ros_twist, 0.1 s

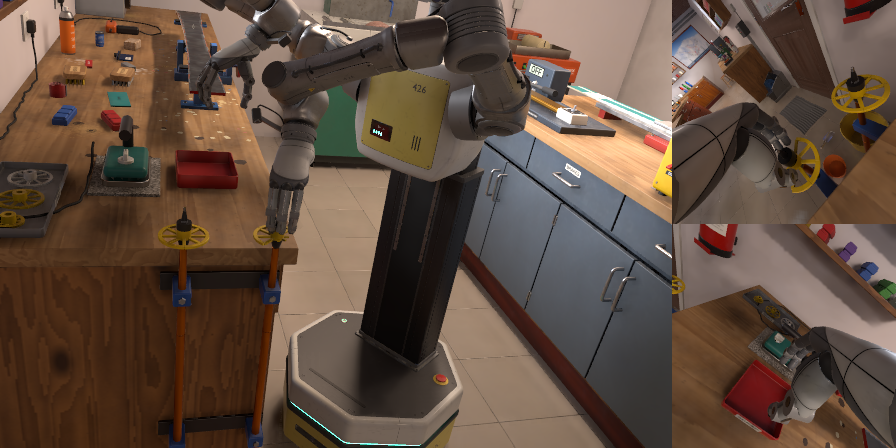R 429 -281 1057, 0 0 -100, 86 -50 0, 63, tips 12 11 134, 25 90 135, 6 91 135, -11 91 131. L 595 69 952, 0 1 -100, -78 -62 0, 37, tips 14 -24 134, 25 -77 135, 7 -77 136, -11 -78 131. Base. Camera 1332 740 1450, -72 -53 -44, -64 76 14

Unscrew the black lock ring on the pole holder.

right_twist: {linear: {x: 0.000, y: 0.000, z: 0.000}, angular: {x: 0.00, y: 0.00, z: 0.00}}
right_gripper: {position: 0.063}
right_thumb: {thumb_x: 0.000, thumb_y: 0.000, thumb_z: 0.000}
right_index: {index_x: 0.000, index_y: 0.000, index_z: 0.000}
right_middle: {middle_x: 0.000, middle_y: 0.000, middle_z: 0.000}
right_ring: {ring_x: 0.000, ring_y: 0.000, ring_z: 0.000}
left_twist: {linear: {x: -0.006, y: -0.005, z: -0.002}, angular: {x: 0.00, y: -0.02, z: -1.99}}
left_gripper: {position: 0.037}
left_thumb: {thumb_x: 0.000, thumb_y: 0.000, thumb_z: 0.000}
left_index: {index_x: 0.000, index_y: 0.000, index_z: 0.000}
left_middle: {middle_x: 0.000, middle_y: 0.000, middle_z: 0.000}
left_ring: {ring_x: 0.000, ring_y: 0.000, ring_z: 0.000}
cmd_vel: {linear: {x: 0.000, y: 0.000}, angular: {z: 0.00}}
